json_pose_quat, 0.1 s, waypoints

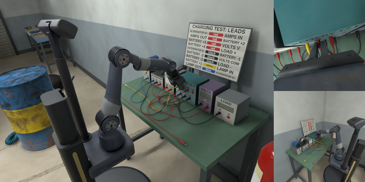R 608 -34 105, 48 0 -88, 0 -100 0, 11. Base. Camera -215 -815 723, 45 75 -48, 82 -56 -10
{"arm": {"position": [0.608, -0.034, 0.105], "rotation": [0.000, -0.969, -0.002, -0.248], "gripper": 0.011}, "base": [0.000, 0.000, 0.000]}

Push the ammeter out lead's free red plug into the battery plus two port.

{"arm": {"position": [0.611, -0.034, 0.106], "rotation": [-0.005, -0.966, -0.001, -0.259], "gripper": 0.000}}
